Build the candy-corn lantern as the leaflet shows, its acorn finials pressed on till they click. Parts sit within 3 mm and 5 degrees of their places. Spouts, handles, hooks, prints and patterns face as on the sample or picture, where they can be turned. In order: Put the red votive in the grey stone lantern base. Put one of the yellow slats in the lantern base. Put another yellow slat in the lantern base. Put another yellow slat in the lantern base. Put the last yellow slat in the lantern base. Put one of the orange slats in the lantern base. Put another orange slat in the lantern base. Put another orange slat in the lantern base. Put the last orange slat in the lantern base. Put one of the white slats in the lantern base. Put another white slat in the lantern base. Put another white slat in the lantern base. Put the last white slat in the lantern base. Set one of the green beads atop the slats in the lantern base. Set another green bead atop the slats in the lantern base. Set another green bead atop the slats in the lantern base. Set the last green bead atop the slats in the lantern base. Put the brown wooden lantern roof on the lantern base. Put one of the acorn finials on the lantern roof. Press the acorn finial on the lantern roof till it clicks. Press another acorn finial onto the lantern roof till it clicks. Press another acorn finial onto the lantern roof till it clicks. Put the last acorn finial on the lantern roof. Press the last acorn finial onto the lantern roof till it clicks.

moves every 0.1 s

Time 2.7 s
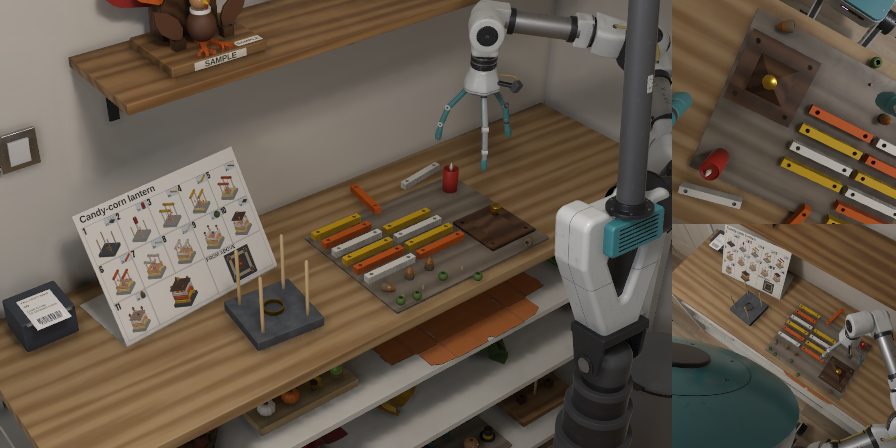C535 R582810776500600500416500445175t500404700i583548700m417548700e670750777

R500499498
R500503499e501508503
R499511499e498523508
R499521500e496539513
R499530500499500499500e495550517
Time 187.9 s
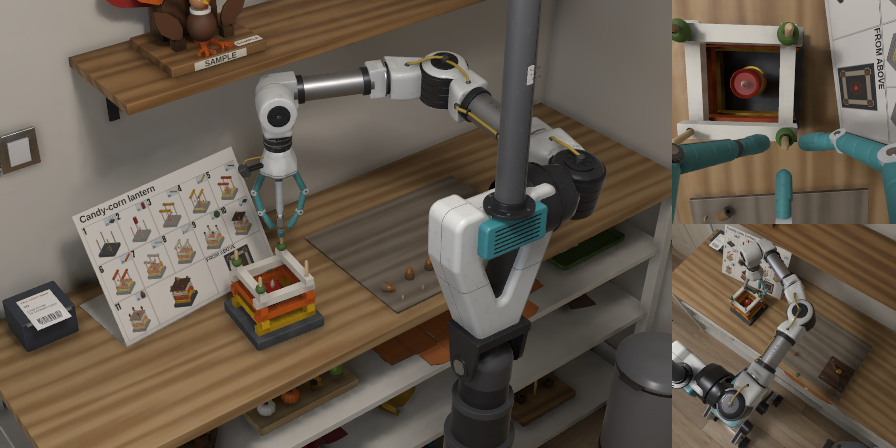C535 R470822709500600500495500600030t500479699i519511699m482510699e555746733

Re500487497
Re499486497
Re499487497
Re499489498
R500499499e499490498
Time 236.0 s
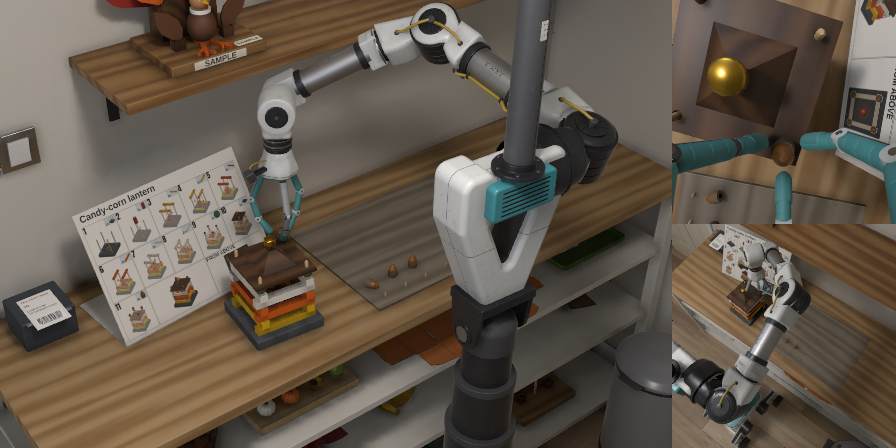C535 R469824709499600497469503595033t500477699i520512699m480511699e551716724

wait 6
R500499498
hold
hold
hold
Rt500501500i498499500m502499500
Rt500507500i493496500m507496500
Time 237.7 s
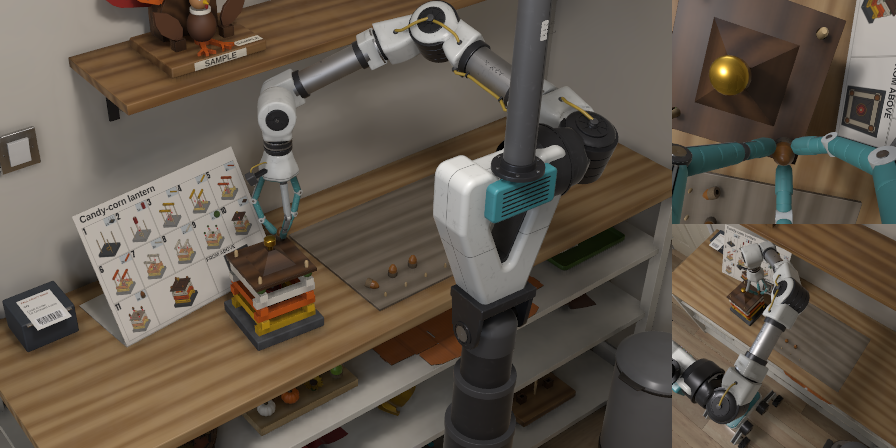C535 R470824709500600500467500595016t500485699i512507699m488507699e550715723

Rt500512496i484492494
Rm515491494
hold
hold
R500502498t500521492i473485487m527484487
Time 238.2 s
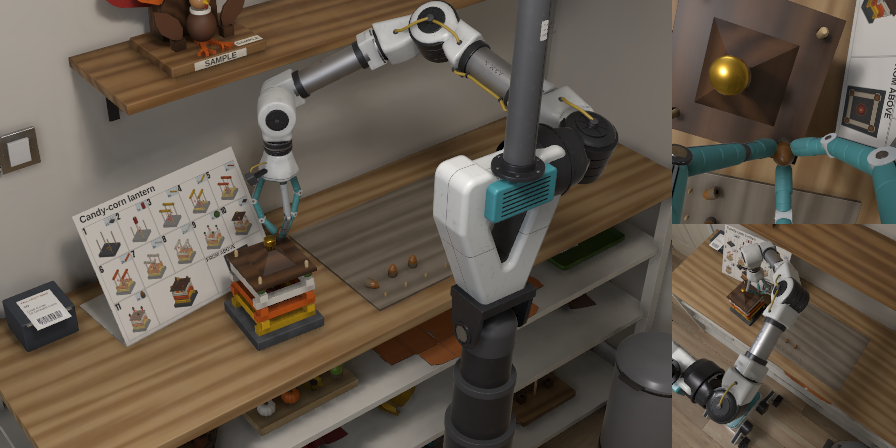C535 R469824709500600500467500595014t500487698i511507699m488506699e550715723

R500505498t500533484i458476475m542475474
R500507498t500536482i455474472m545473471
R500509498t500535483m546473471
Rt500533484i455473471
Rm545472471
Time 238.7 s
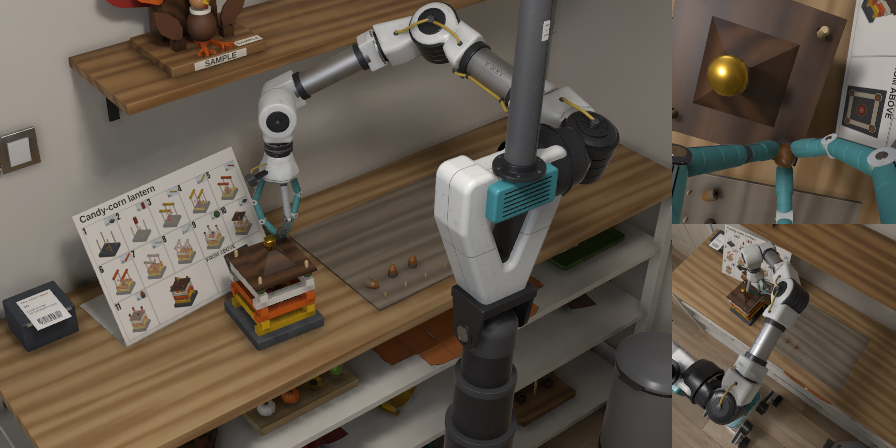C535 R470825709499600500468500595012t500489696i510507698m489507698e550716723

Rt500533485
hold
hold
R500503498
R500498498
hold
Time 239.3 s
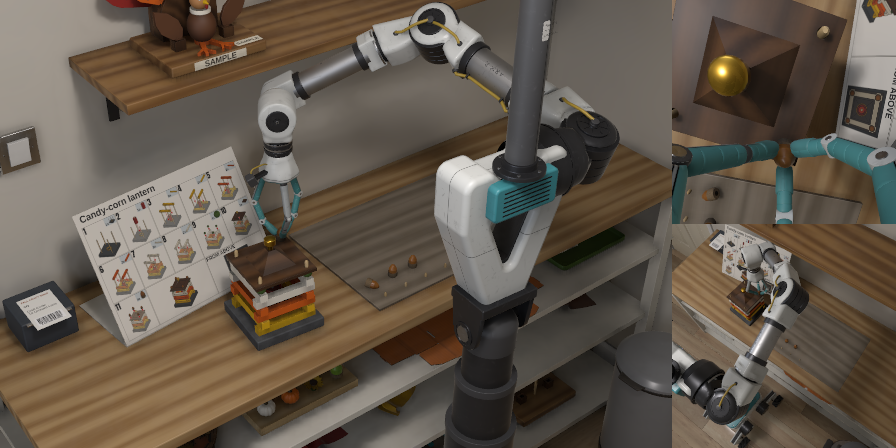C535 R470825709500600500467500595012t500489697i510507698m489507698e550716723

R500498498
hold
Ri455474471m546472470
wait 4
R499497499
hold
hold
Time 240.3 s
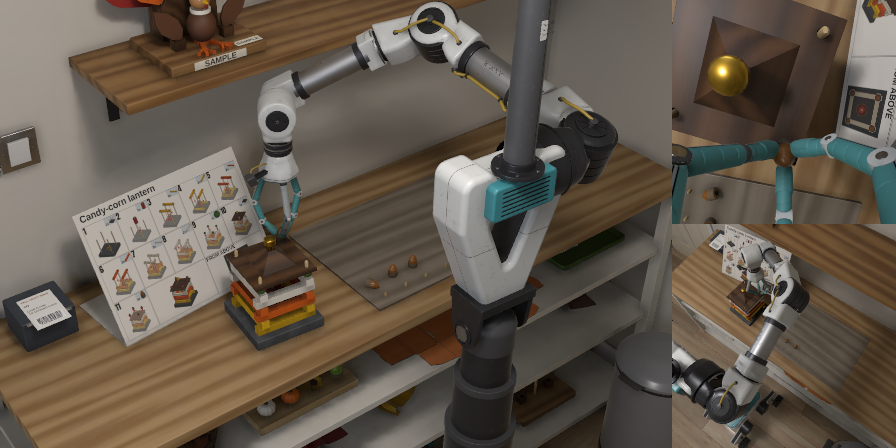C535 R470825709500600500467500595012t500489697i510507698m489507698e550715724

R500496498
R500495498
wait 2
R500496498t500517494i475486489m525485488
Rt500500499i500500501m500500501
Rt500499500i501500500m499500500
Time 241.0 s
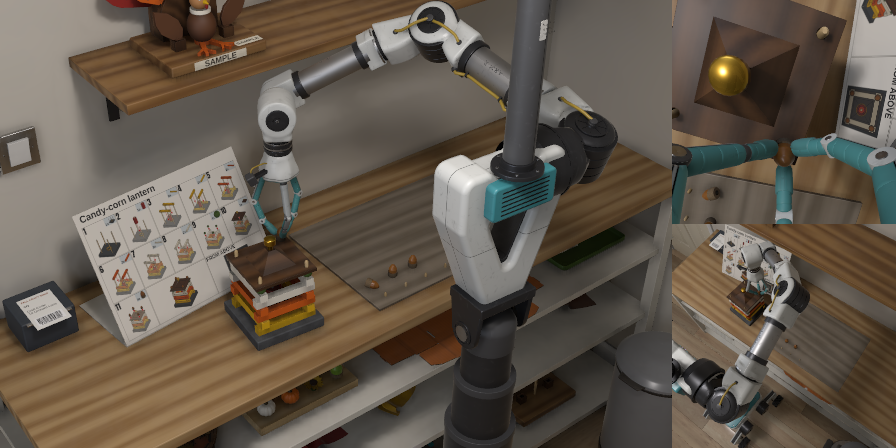C535 R469825709499600500467500595015t500487697i511507699m487508700e550715724

Rt500499500i501501500m499501500
R500499499t500499500i501501499m499500499
Rt500498500i502501499m499501499
Rt500497499m498501499
Rt500498500m499501500
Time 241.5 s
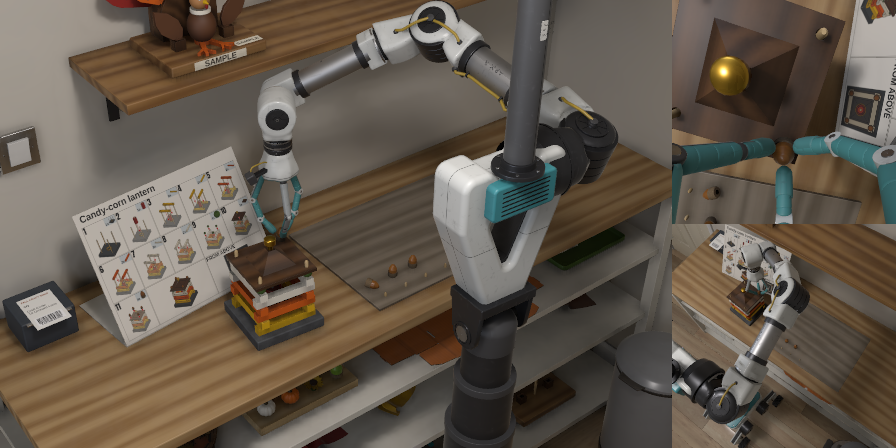C535 R469824709499600500467500595020t500484697i514508698m485509698e550715724

Rt500498501i503502501m498501501
Rt500497502i504502501m498501501
Rt500497502m498501500
Rt500497501m498501500
Rt500498501
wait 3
R501493497507500504500i501500501
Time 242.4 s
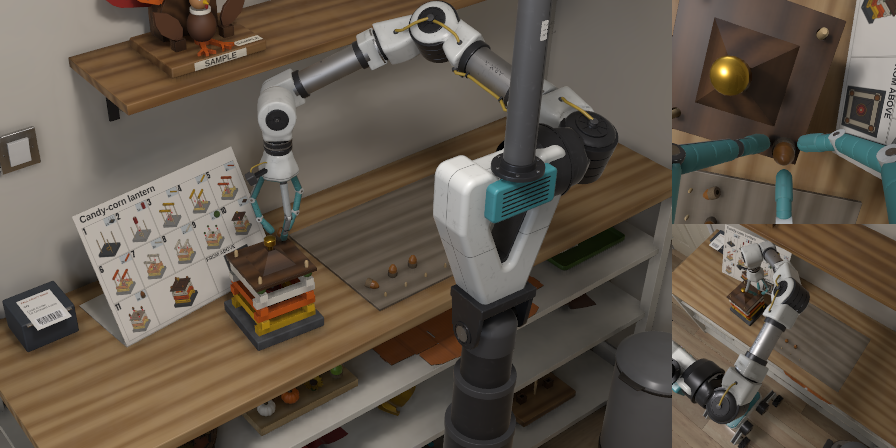C535 R470824709500600500467500595029t500479700i518510699m482510699e550715724

R502484495513500508500
R504473494517500511500e505451482
R506465494517500511500e508446478
R514466499
R524473505505499503500
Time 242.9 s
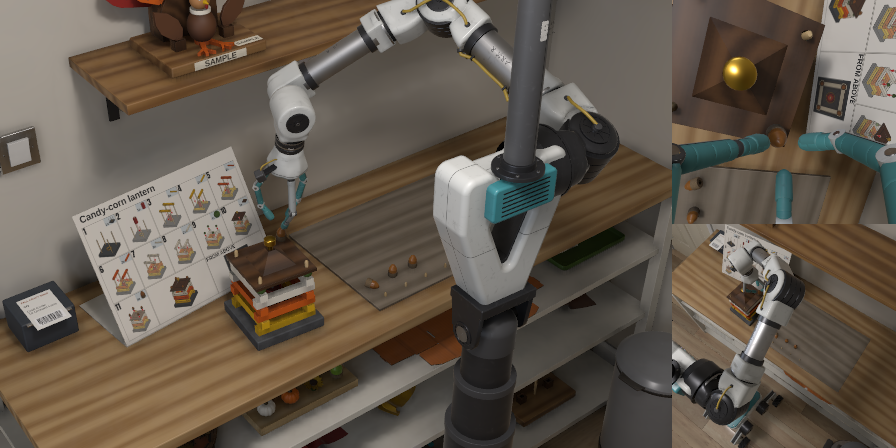C535 R470816709488598517469480593030t500479700i519511700m482510699e553698718

R539490513500499499500
R552507518497498497500e541501531
R561522521496498496500e546515540
R565529522495499496500e552529546
R567533522495499496500e554533544
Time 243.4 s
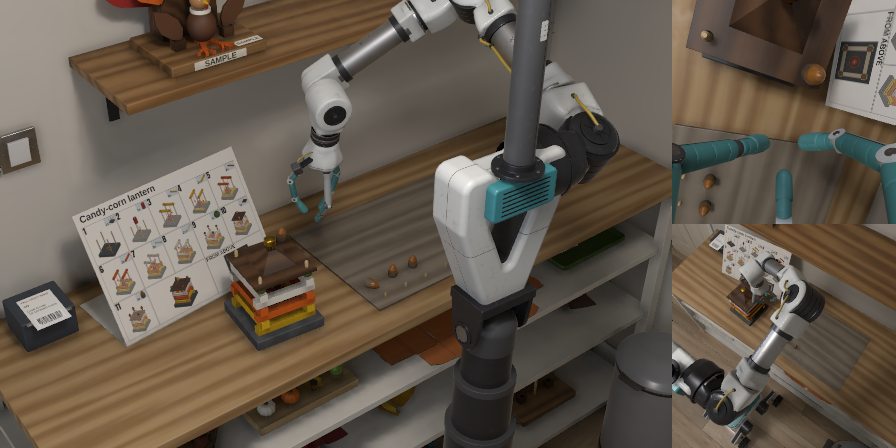C535 R491817716489598516466481592030t500479700i519511700m482510699e570698729

R567534522495499496500e558540542
R567535521495498496500e561541537
R567535521495498496500e565545533
R566535522495498496500e567544527
R566535522496498496500e567545521
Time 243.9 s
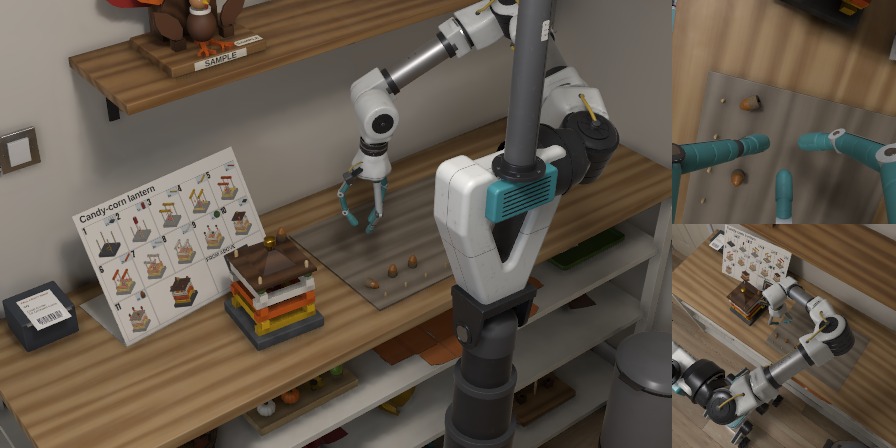C535 R518832725493599508463490592030t500479700i519511700m482510699e595714744

R565536522496499496500e567544515
R563538520496499496500e566546510
R554540517496499496500
R542540513496498496500
R526536508e522530501
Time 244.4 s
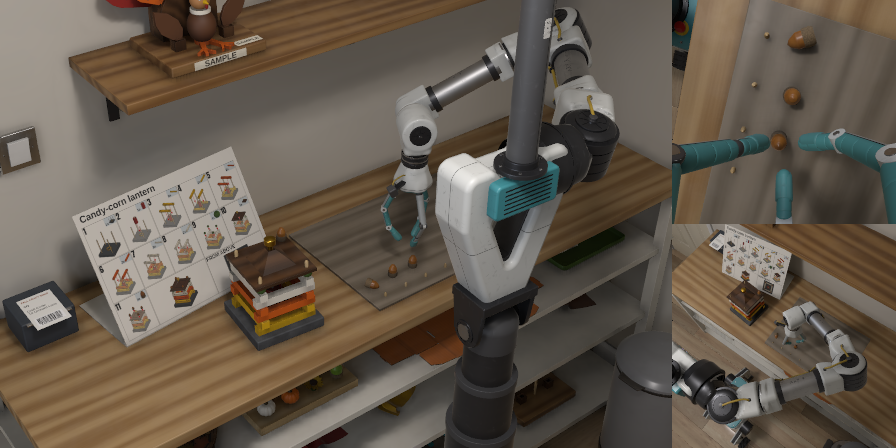C535 R542847733498600502461498592030t500479700i519511700m482510699e618730749

R514529504498499498500e514529500
R506518501e509521500
Re506511500
hold
hold
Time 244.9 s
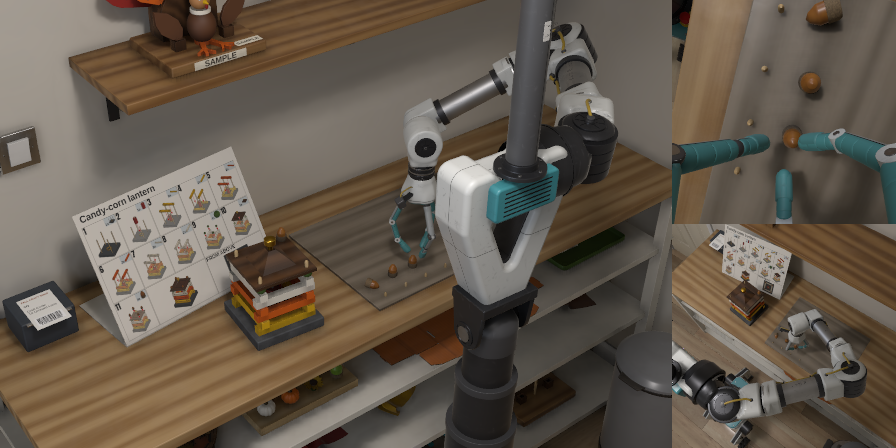C535 R546855735500600500460500592030t500479700i519511700m482510699e621737749

hold
hold
R495502500
R491505501
R491508501
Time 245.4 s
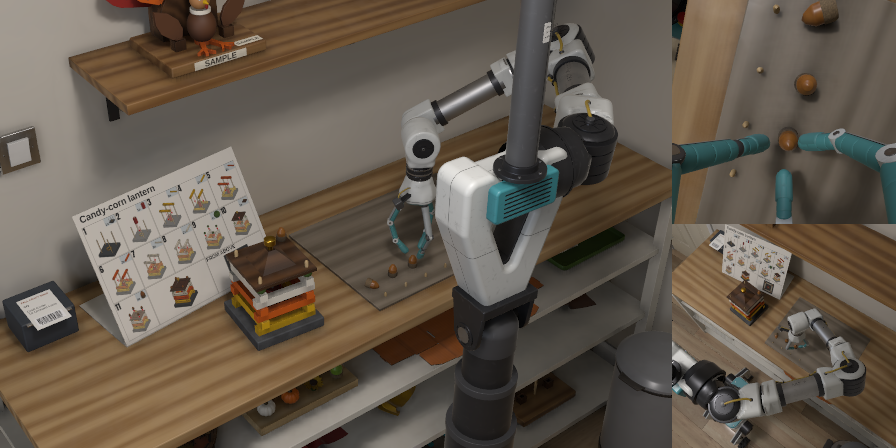C535 R545856735500600500460500592030t500479700i519511700m482510699e620738749

R494510501
R498511500
R499511499
R500511499
R500511499
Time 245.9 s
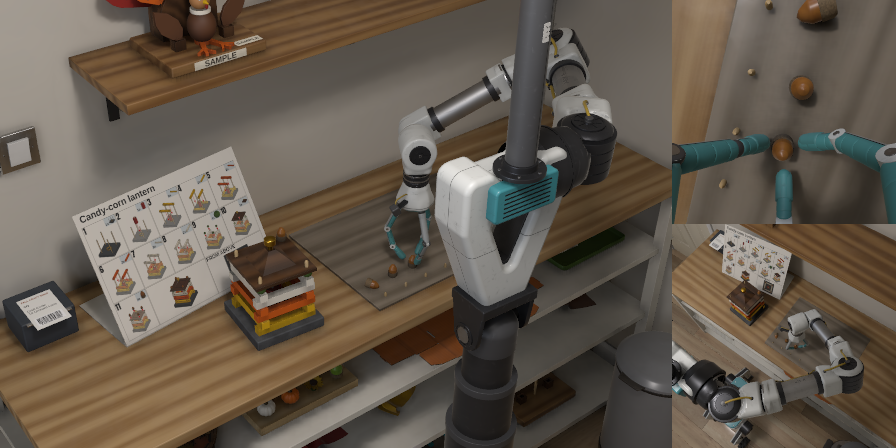C535 R544861736500600500460500592030t500479700i519511700m482510699e618741749

hold
hold
hold
Rt500503500i497498500m502499500
Rt500509500i495497500m507496500
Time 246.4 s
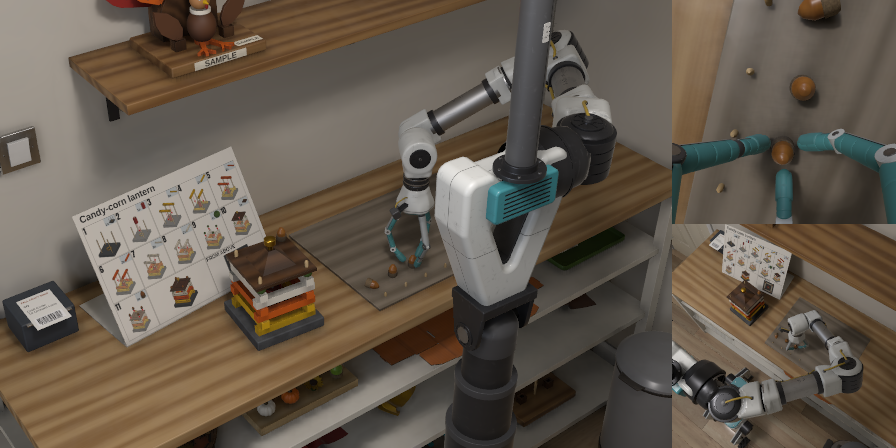C535 R544863736500600500460500592029t500480700i518510700m482510699e617742749

Rt500505500i495497500m508495500
Rt500505500i495497500m504498500
Rt500501500i499499500
Rt500506498i493497497m505497498
Rt500509497i488494495m511494496
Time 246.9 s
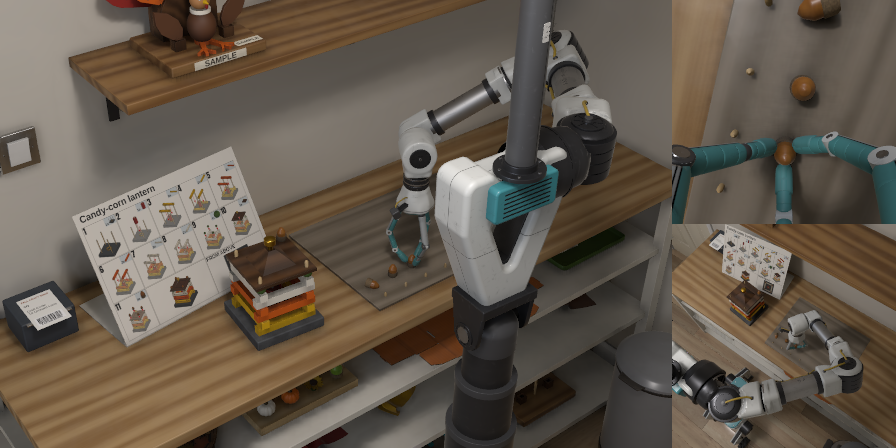C535 R544863736500600500460500592015t500487699i513508700m488507699e617742749

Rt500510497i487493495m512493495
Rt500509497m513493495
Ri488492495
Ri487492495
Rt500509497m513493495
hold
Rt500510497i486492495m514492495
Ri486492494m514492494
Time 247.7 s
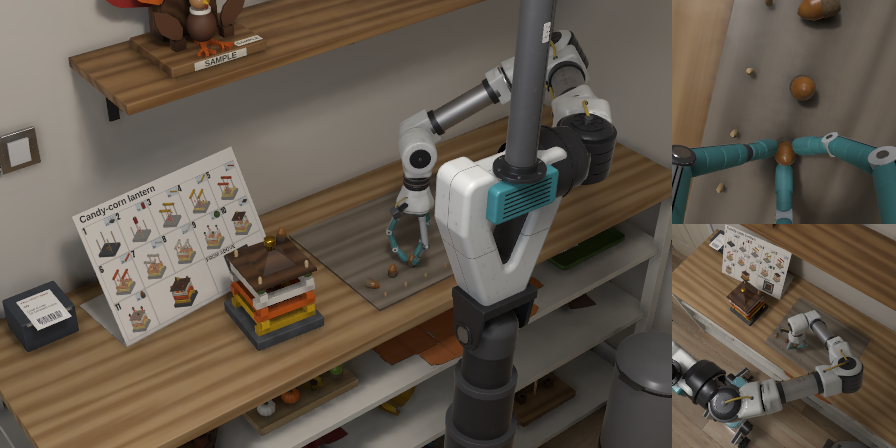C535 R544863736500600500460500592014t500488699i513507699m489507699e617742749

Rt500510496i485491494
R499492498m515492494
R499478498t500511496
R496460495i484491494m516492494
R491442489e505471498
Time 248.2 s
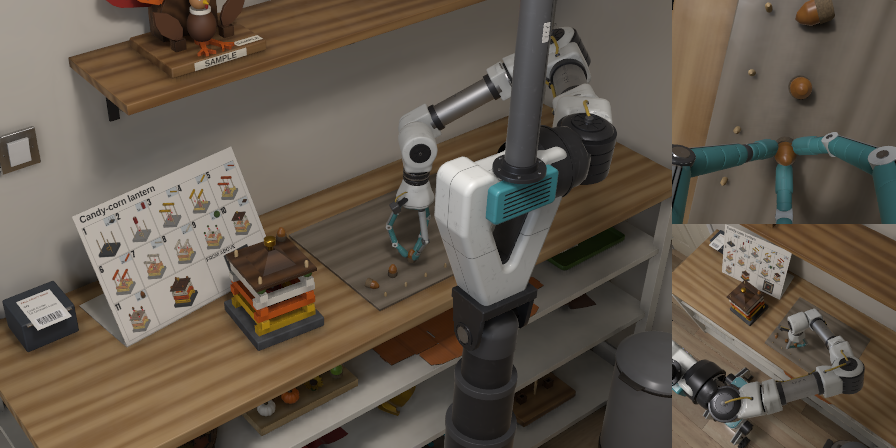C535 R544859736500600500460500592014t500488699i513507699m489507699e619739749

R481433479i483491493m516491493e495466498
R471432469t500512496e482465498
R462437460i483490493m517491493e467469497
R455443454e456472496
R450450451e449475494
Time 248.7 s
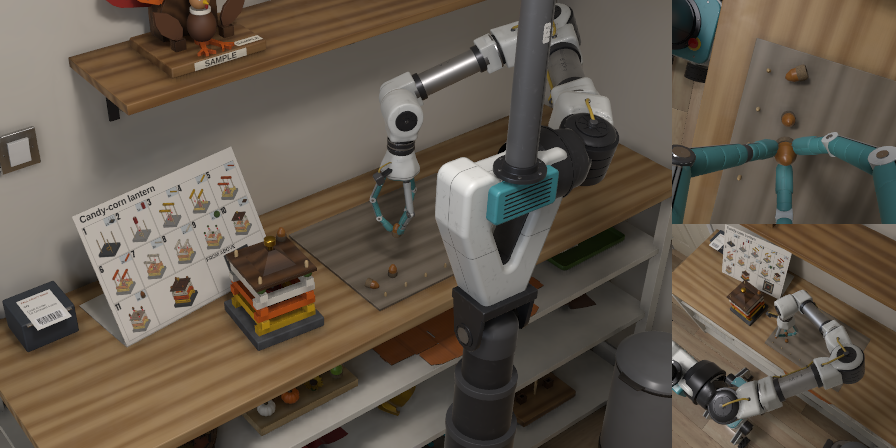C535 R534834726500600500460500592013t500488699i512507699m489507699e610726748

R447455449e444477491
R444461448e439480487
R441465447
R438472447
R435480447
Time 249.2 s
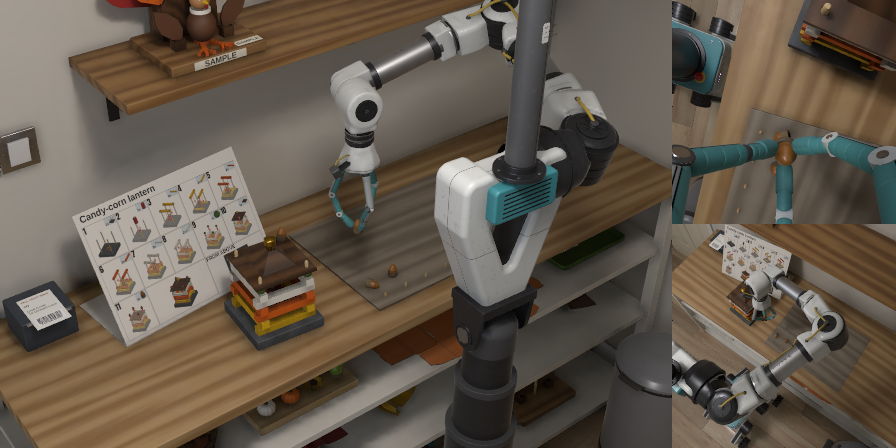C535 R509816703500600500460500592013t500488699i513507699m489507699e584717742

R433488447e430497470
R431495447
R430500449
R429505451
R431508457
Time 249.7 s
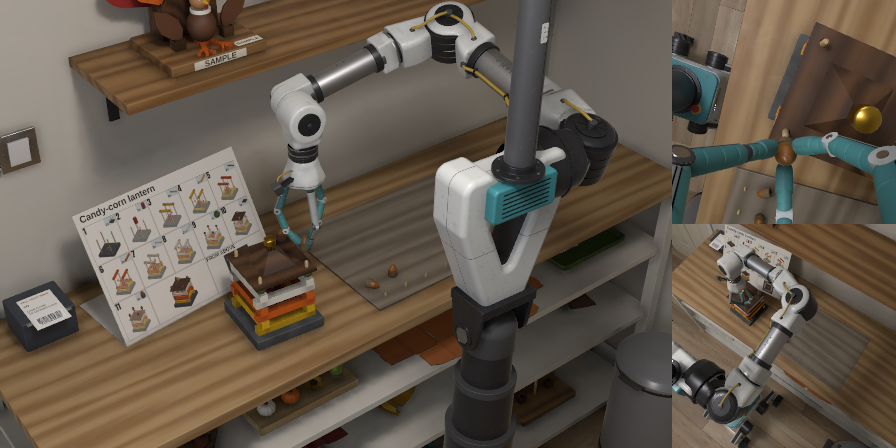C535 R481814683501600500460500592013t500488699i513507699m489507699e554719727

R433508463i482491493
R438509475
R443508489
R450508505
R457507522
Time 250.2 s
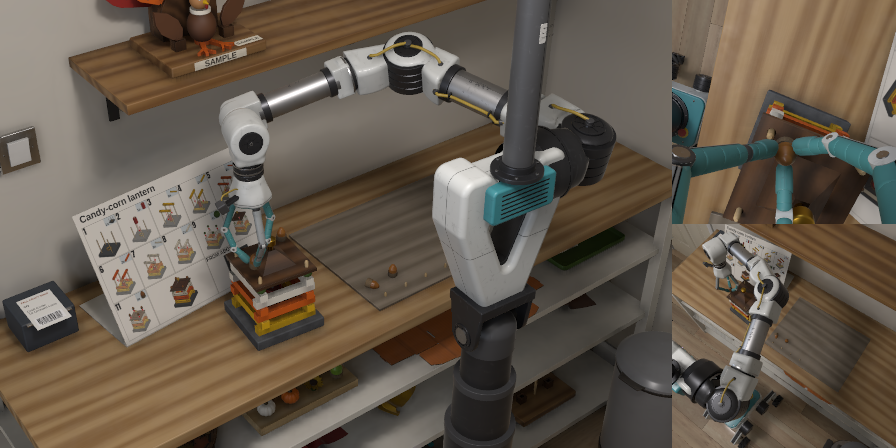C535 R456818675501600500460501592013t500488698i512507699m489507699e535727711

R467505535
R477503544
R486501545
R493500540
R497500529
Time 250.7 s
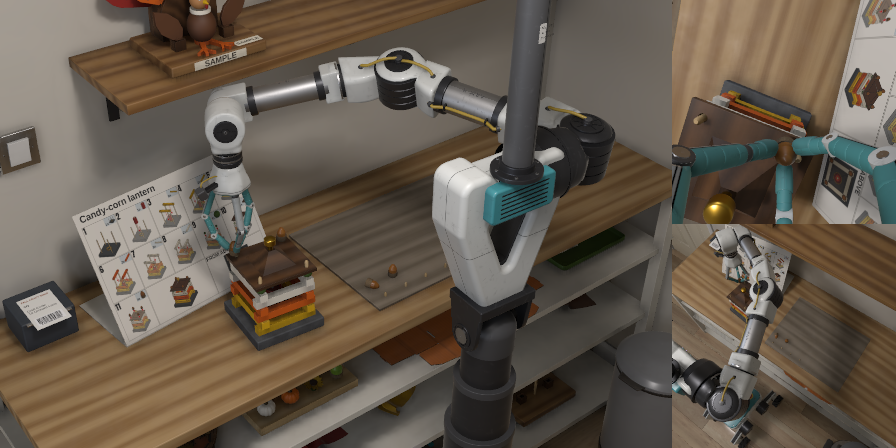C535 R446820690501600500460501592013t500488698i512508699m489507699e533733708

hold
hold
hold
hold
R502501499
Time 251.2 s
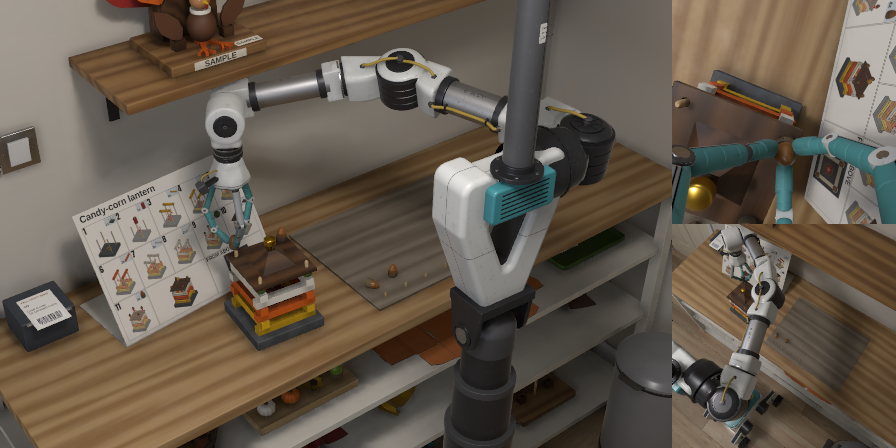C535 R446820695500600500460500592013t500488698i512508699m489507699e533734709

R502503498
R502506498
R501507498
R501508499
R501508499
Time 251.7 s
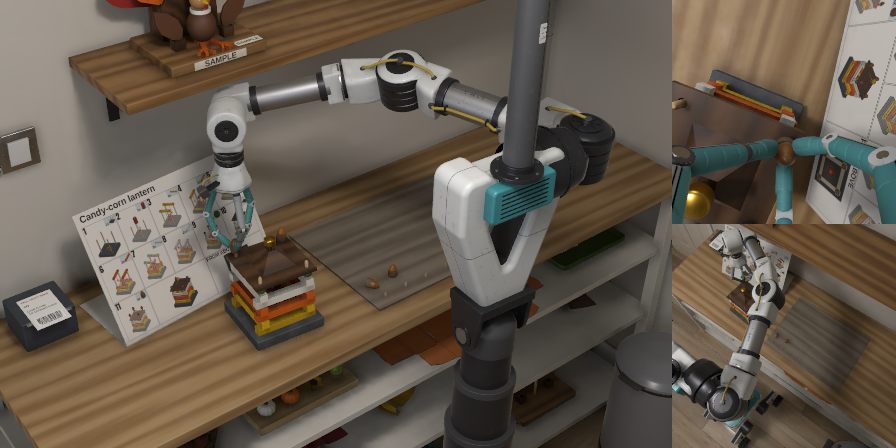C535 R446822694500600500460500592013t500488698i512508699m489507699e533735709

hold
hold
Rt500511497m518492493
hold
hold
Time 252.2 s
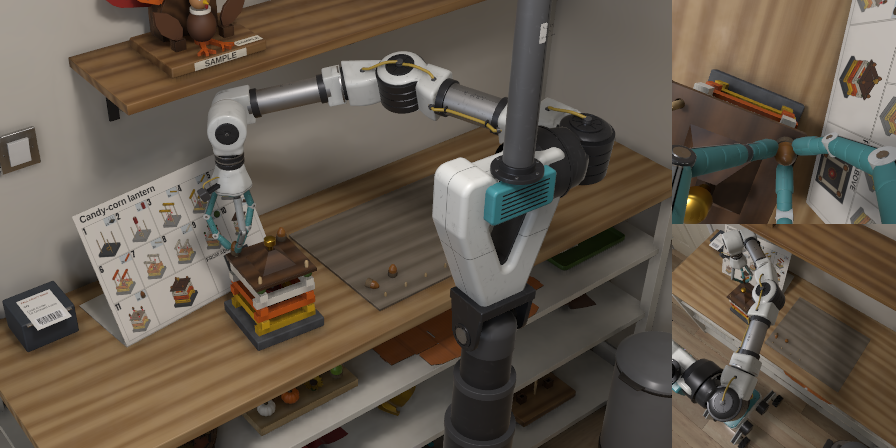C535 R446824694500600500460500592013t500488699i512507699m489507699e533736709

R500502499t500521492i470484486m529485486
R500504499t500534484i455475473m544476473
R500506499t500536482i452473470m547474470
R500506499m547474469
R500506499i452472469
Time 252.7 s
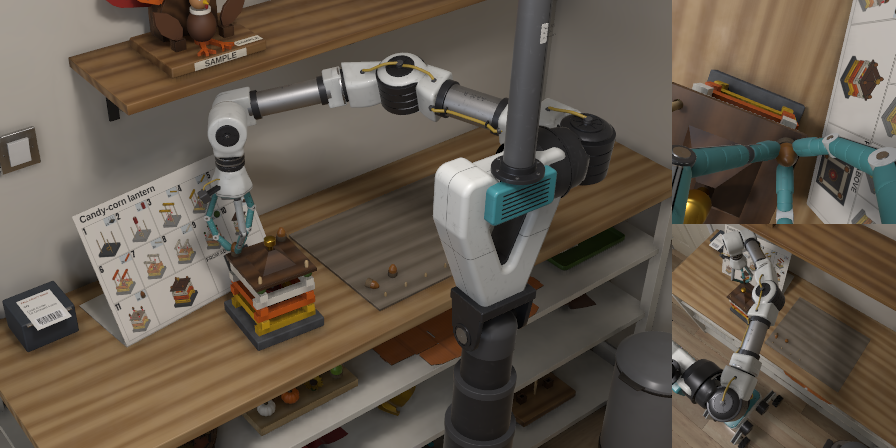C535 R446825694500600500460500592012t500490697i512508699m490507698e533736709

hold
Ri453473470m547475470
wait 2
R499501499
R499498499
R499497499
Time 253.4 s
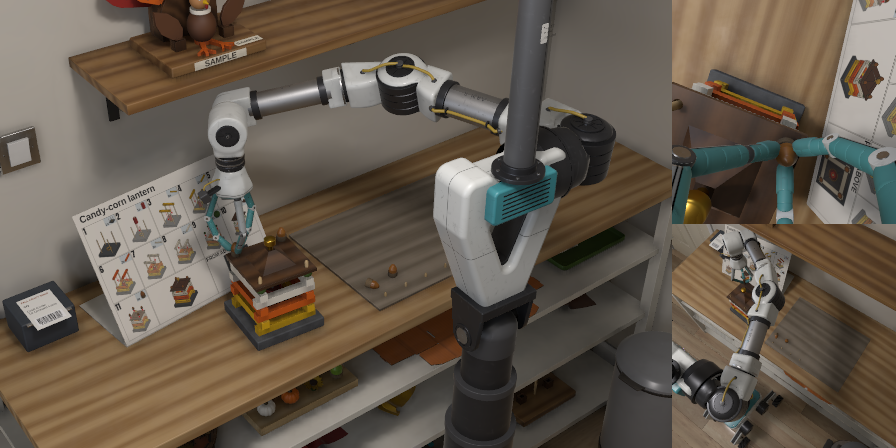C535 R446825694500600500460500592012t500490698i512508699m490507698e533737709

Ri452472470m548474470
hold
hold
R500497499
R500496499
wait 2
Rt500518493i474485488m526486488
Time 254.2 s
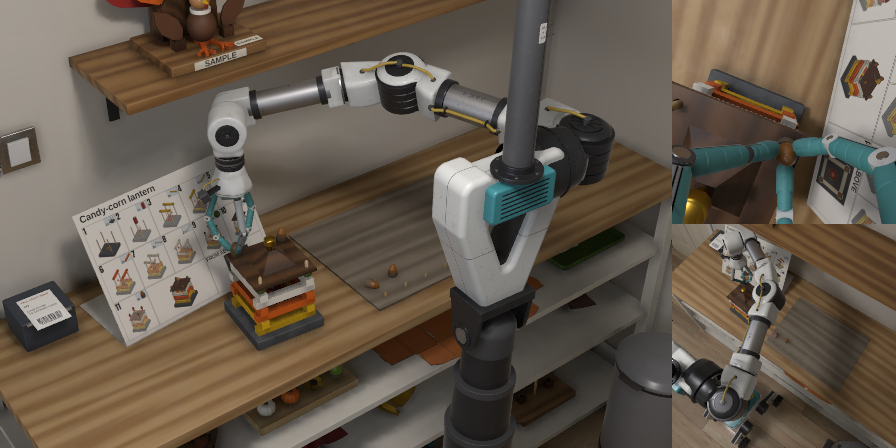C535 R446825694500600500460500592012t500490698i512508699m490507698e533736709

R500497499t500501500i500500501m500500501
Rt500499500i501500500m499500500
R500498499t500499500i501501500m499501500
Rt500499499i501501499m500501499
Rt500499499i502501499m499501499
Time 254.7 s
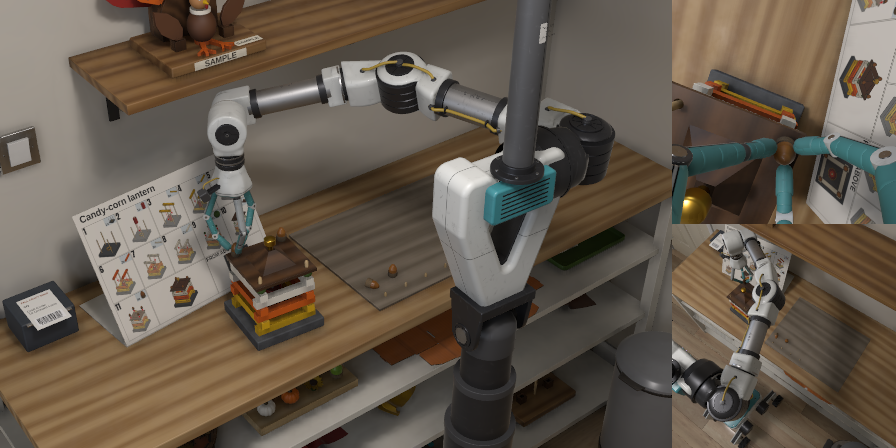C535 R446824695500600500460500592018t500486698i514509699m487508699e533736710

Rt500495500i504502500m495503500
Rt500493501i504502500
hold
Rt500497501i502500500
hold
hold
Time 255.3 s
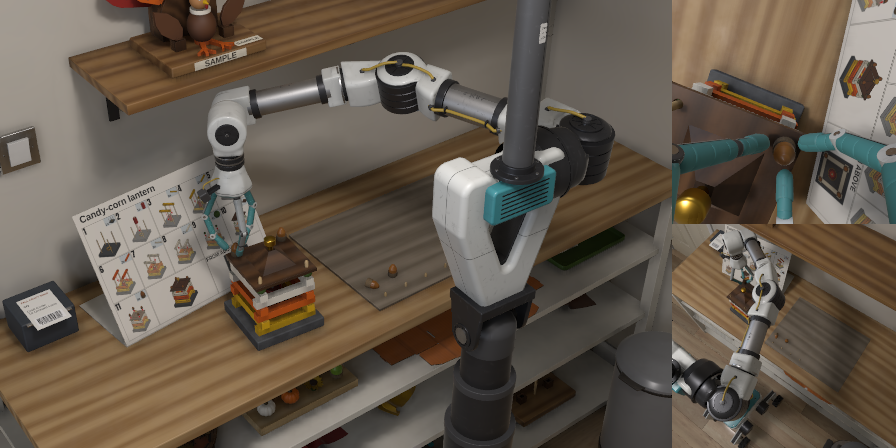C535 R446824695500600500460500592030t500479699i518511699m482511699e533736709

R501492497506500504500e503484502
R503483495513500508500
R504470494517500511500
R508462495517500511500
R517458501
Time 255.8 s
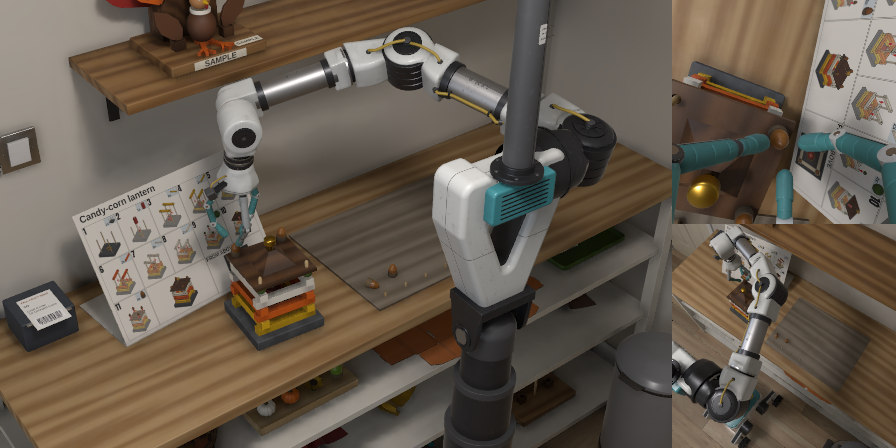C535 R447815694489598518461479590030t500479699i518511699m482511699e536724711

R529461508505500503500
R546470517499500500500
R561482523497500498500
R570495526496500497500
R573505527495500497500
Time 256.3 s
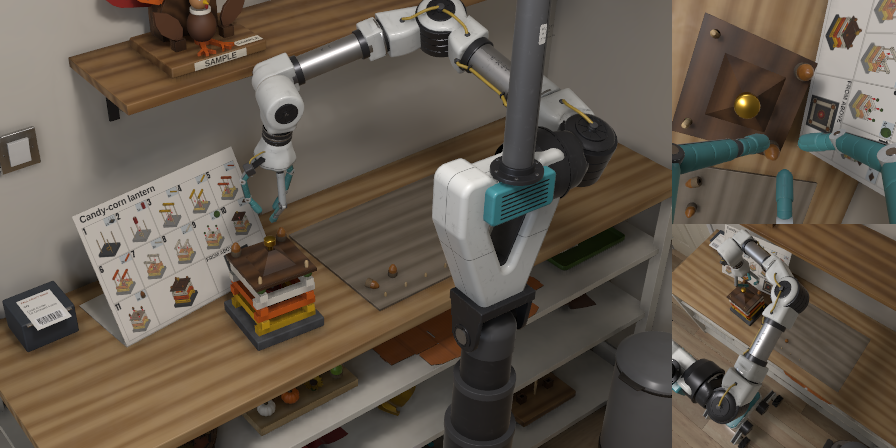C535 R467807702488598517461480590030t500479699i518511699m482511699e552712723

R573515526495500496500e558500540
R571522526495500496500
R569528525496500496500
R567533524496500496500
R564538523495500496500
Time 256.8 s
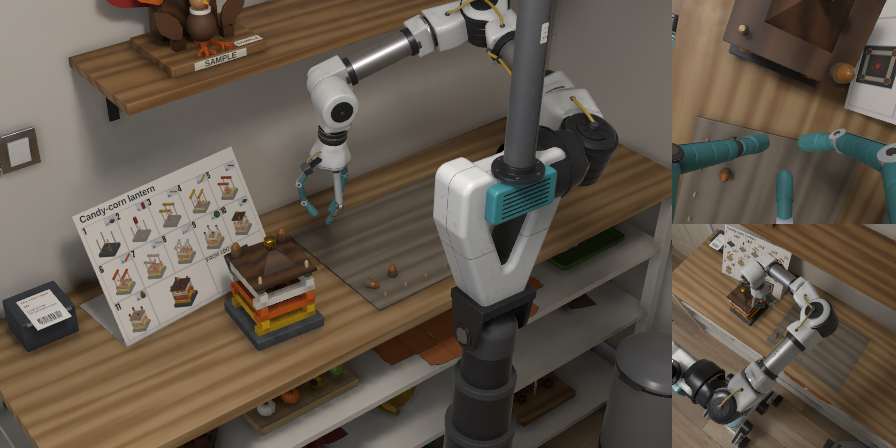C535 R496817713492599511461487591030t500479699i518511699m482511699e576714738

R562541522495500496500e552521523
R561544522495501496500
R559546521496500497500
R556549520496500497500
R552552519496500497500
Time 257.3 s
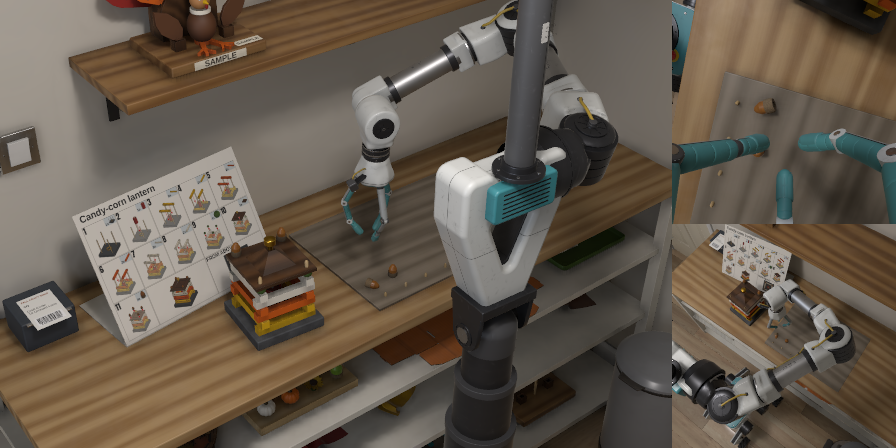C535 R521836722497600504460495592030t500479699i518511699m482511699e596723746

R543552515496500497500
R533549511497500497500e519526505
R520541507498500498500e509522503
R511532503499500498500
R504519501
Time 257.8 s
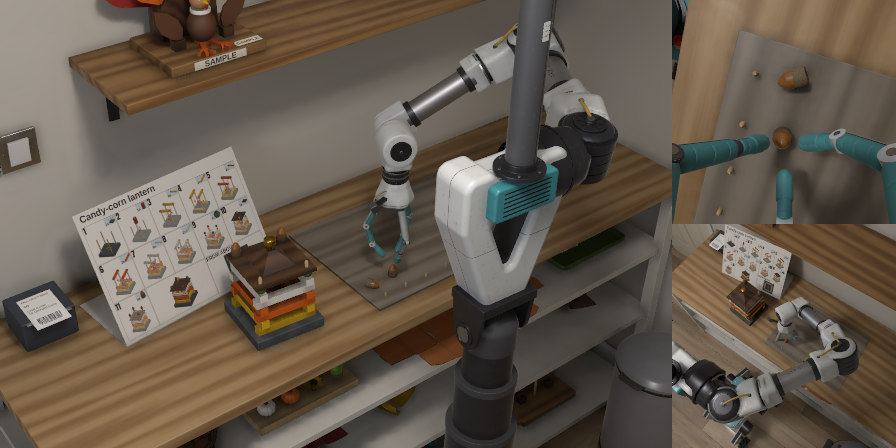C535 R532854726500600500460500592030t500479699i518511699m482511699e604734749

hold
hold
R500500498
hold
hold
R500507498
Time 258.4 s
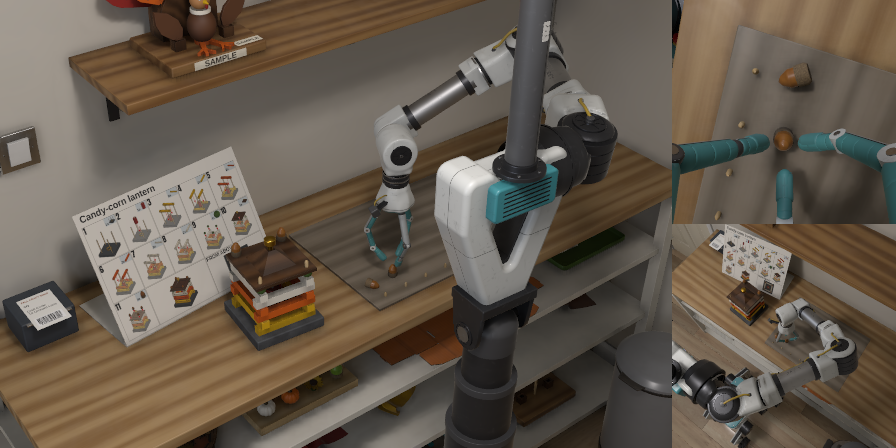C535 R532855727500600500460500592030t500479699i518511699m482511699e603735749

R500515498
R500520498
R499520499
R500514499
hold
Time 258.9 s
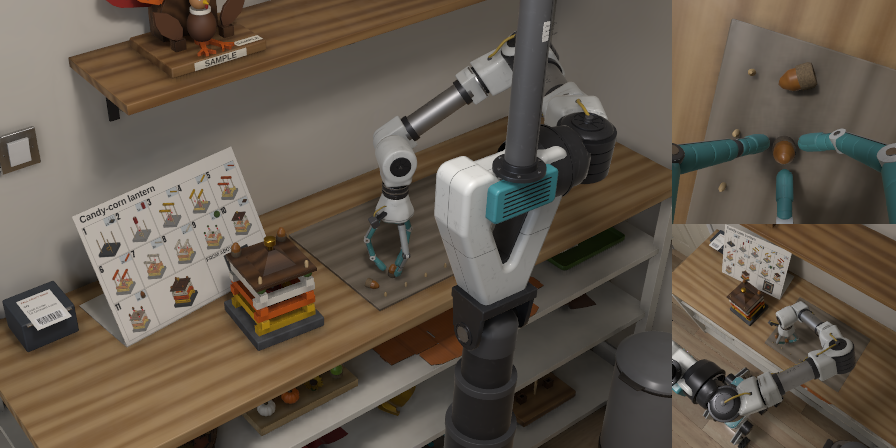C535 R532862726500600500460500592030t500479699i518511699m482511699e602739749

hold
Rt500502500i498499500m501499500
Rt500508500i494496500m506496500
Rt500501500i499499500m501499500
Rt500506498i493496498m507495498
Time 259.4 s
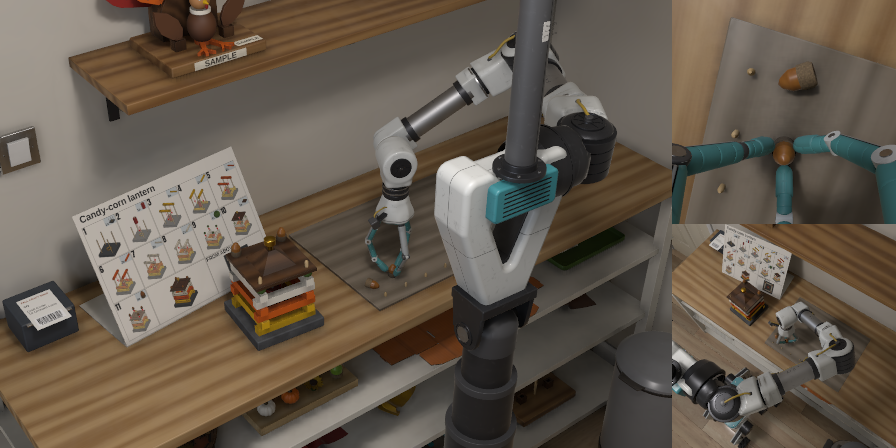C535 R532863726500600500460500592022t500483699i515508699m485509699e602740749

Rt500503500i498499500m502499500
Ri497499501m503498501
Rt500499500i499500500m501500500
Rt500504498i492495497m508495497
Rt500510496i486491494m514492494
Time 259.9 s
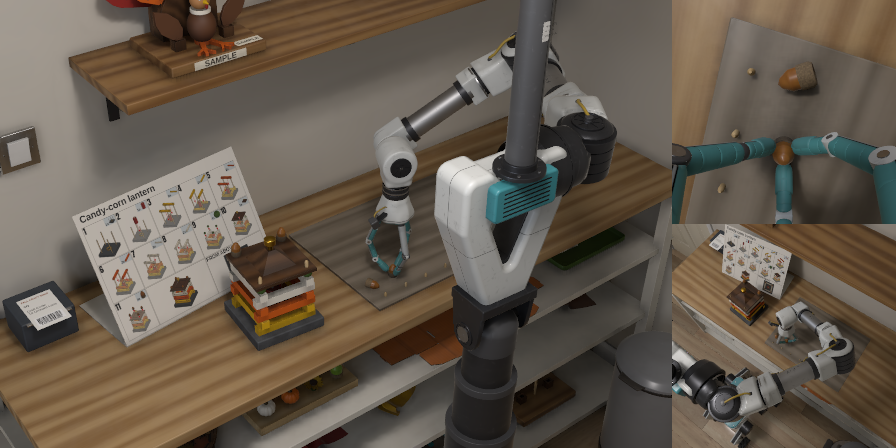C535 R532863726500600500460500592015t500485699i512507699m488507699e602740749

Rt500511496i485491494m515492494
Rt500511496i486492494
hold
Rt500510497m514492494
hold
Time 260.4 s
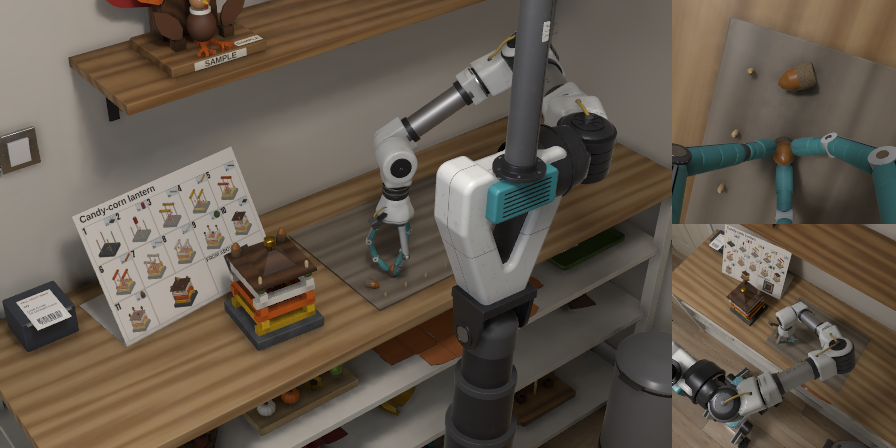C535 R532863726500600500460500592014t500486698i511507698m489507698e602740749

hold
R498486497
R495471495
R486452489
R477441481500500500500e491468497
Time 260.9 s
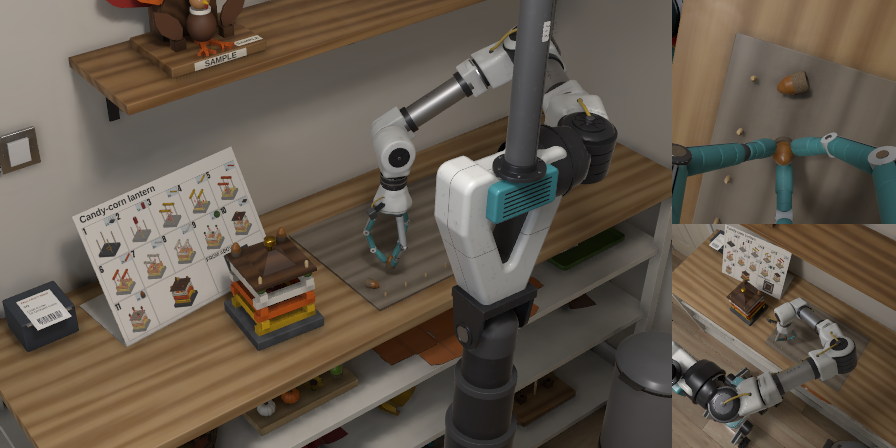C535 R530853725500600500460500592014t500486698i511507698m489507698e602736749

R465437472e477467494
R457439465e466468491
R451443461e458472488
R448446458e453476485
R445449456e451477482
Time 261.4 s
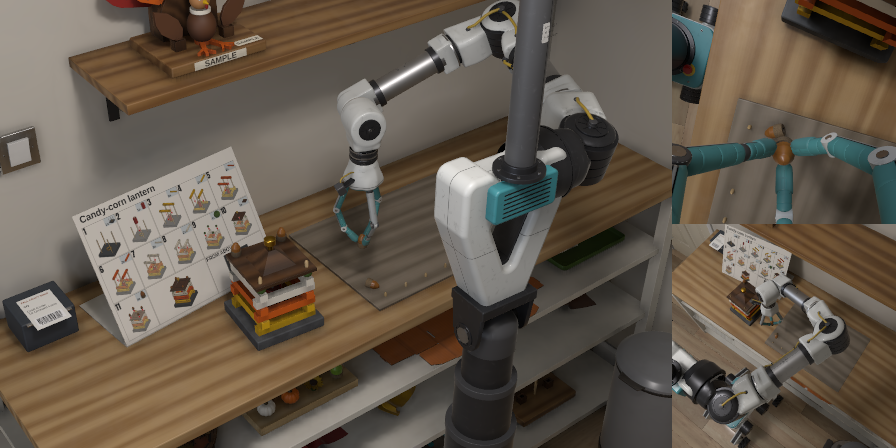C535 R512830711500600500460500592014t500486698i511507698m489507698e588723745

R444453455e448479478
R442458453
R440463452
R437469450
R436475449t500509497m513491494
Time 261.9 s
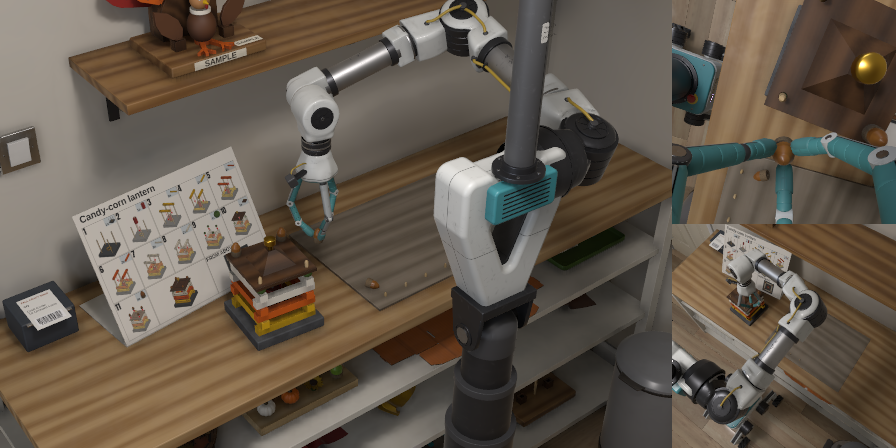C535 R487814692501600500460500592014t500486698i511507698m489507698e565716734

R435482448e440502458
R436491448e441506454
R441503452e447512455
R450514459e455519460
R466521472e469520472
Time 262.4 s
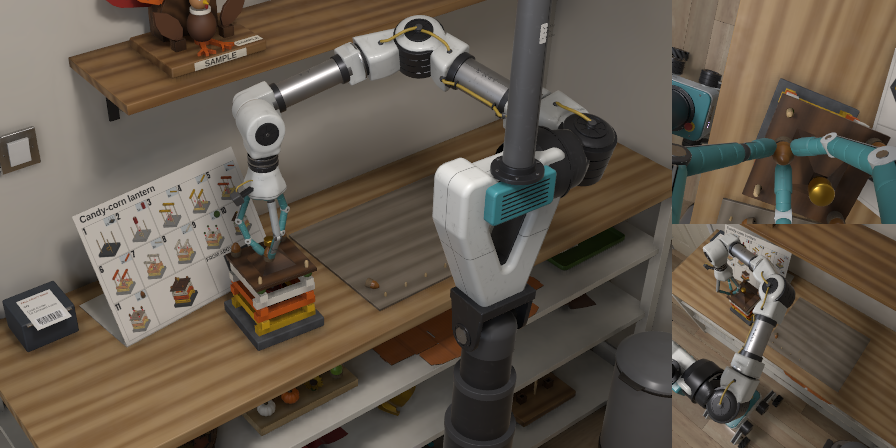C535 R464814674501600500460500592014t500486698i511506698m489506698e541719716

R481523484e482517484
R492517493
hold
hold
hold
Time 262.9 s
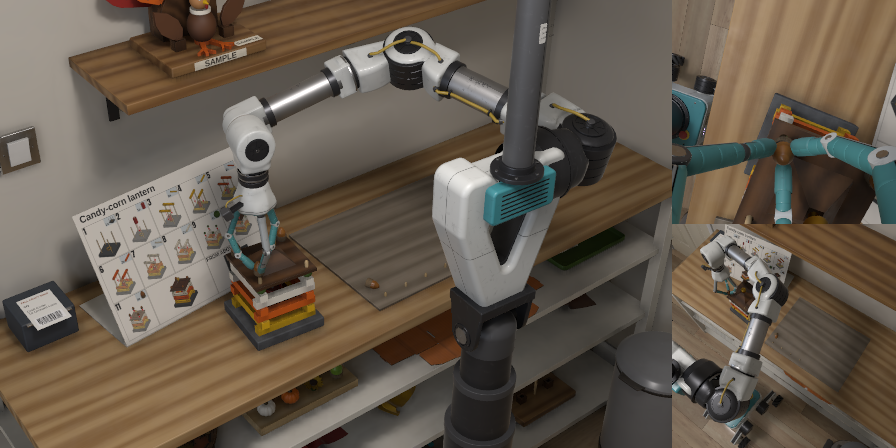C535 R460819671500600500460500592014t500486698i511506698m489506698e536724711

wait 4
R501499499
hold
hold
R501504499i487491494m514492494
R501508500
R501512500
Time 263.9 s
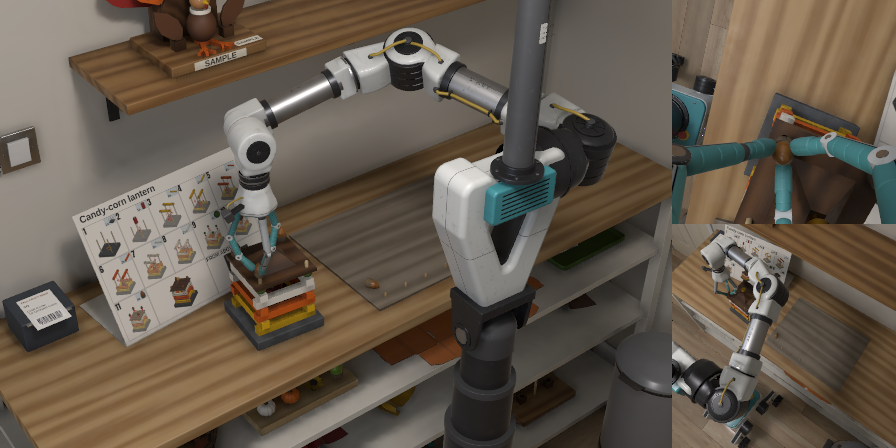C535 R460821671500600500460500592014t500486698i512506698m489506698e536724712

R500512499
R500509499
hold
hold
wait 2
R500502499t500520492i475485487m525485487
